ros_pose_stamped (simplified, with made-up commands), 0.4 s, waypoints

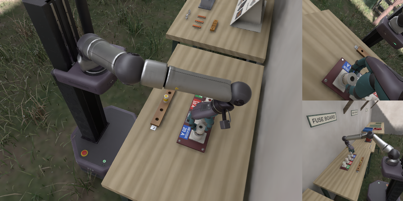R 600 -118 81, 17 1 -99, -98 -8 -17, 30, tips 15 25 124, 24 70 125, 6 70 125, -10 42 56, -22 42 51. Base. Camera 583 -614 848, -22 57 -79, 93 37 0
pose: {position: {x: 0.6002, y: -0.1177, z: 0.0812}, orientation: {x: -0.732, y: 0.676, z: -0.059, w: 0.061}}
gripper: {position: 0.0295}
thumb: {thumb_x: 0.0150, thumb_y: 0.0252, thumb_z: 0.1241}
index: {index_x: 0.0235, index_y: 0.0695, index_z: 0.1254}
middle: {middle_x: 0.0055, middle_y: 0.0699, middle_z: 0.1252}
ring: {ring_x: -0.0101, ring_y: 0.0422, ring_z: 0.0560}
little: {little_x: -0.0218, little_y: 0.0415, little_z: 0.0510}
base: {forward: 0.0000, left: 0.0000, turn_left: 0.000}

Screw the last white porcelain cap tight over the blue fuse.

pose: {position: {x: 0.6004, y: -0.1182, z: 0.0775}, orientation: {x: -0.718, y: 0.690, z: -0.061, w: 0.061}}
gripper: {position: 0.0146}
thumb: {thumb_x: 0.0163, thumb_y: 0.0394, thumb_z: 0.1201}
index: {index_x: 0.0226, index_y: 0.0624, index_z: 0.1236}
middle: {middle_x: 0.0054, middle_y: 0.0622, middle_z: 0.1229}
ring: {ring_x: -0.0105, ring_y: 0.0418, ring_z: 0.0565}
little: {little_x: -0.0213, little_y: 0.0411, little_z: 0.0514}
